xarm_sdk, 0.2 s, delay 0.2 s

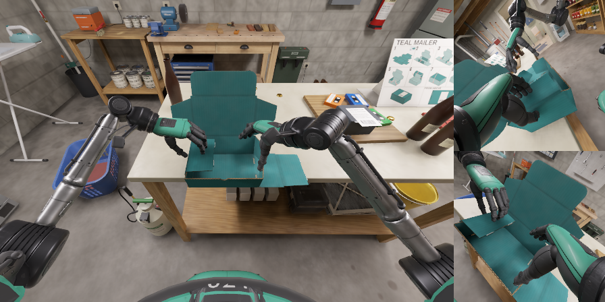R 434 -71 1019, 5 28 -96, 92 37 16, 96, tips 15 -12 123, 21 106 124, 4 106 125, -13 107 122, -28 105 102. L 454 107 991, 0 -34 -94, -1 94 -34, 46, tips 15 -16 124, 21 -77 126, 4 -77 125, -12 -78 121, -27 -80 109. Base. Head 0 45. Camera 101 0 1384, 67 0 -74, 0 -100 0
right.set_servo_cartesian([434.4, -71.3, 1018.8, 170.7, -13.9, 114.2])
right.set_gripper_position(850)
right.move_thumb(14.9, -12.2, 122.8)
right.move_index(21.2, 106.2, 124.0)
right.move_middle(3.9, 106.4, 125.2)
right.move_ring(-12.9, 107.2, 121.7)
right.move_little(-28.3, 104.5, 102.1)
left.set_servo_cartesian([453.7, 107.5, 990.6, -160.1, 0.1, -179.6])
left.set_gripper_position(405)
left.move_thumb(15.0, -16.4, 124.3)
left.move_index(20.9, -77.4, 125.5)
left.move_middle(4.2, -76.8, 124.9)
left.move_ring(-12.3, -77.9, 121.4)
left.move_little(-27.2, -79.9, 109.2)
base.move(0.0, 0.0, 0.0)
head.move(0.1, 45.0)

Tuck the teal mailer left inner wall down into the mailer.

right.set_servo_cartesian([431.9, -76.5, 1019.9, 171.2, -18.9, 97.0])
right.move_thumb(15.0, -13.0, 122.8)
right.move_index(21.3, 106.2, 124.3)
right.move_middle(4.0, 106.9, 124.8)
right.move_little(-27.5, 104.4, 102.7)
left.set_servo_cartesian([453.5, 108.3, 987.9, -160.4, 0.0, -179.6])
left.set_gripper_position(406)
left.move_thumb(15.0, -16.5, 124.3)
left.move_index(20.9, -77.7, 125.6)
left.move_middle(3.2, -77.8, 125.9)
left.move_ring(-12.3, -78.1, 121.5)
left.move_little(-27.2, -80.0, 109.1)
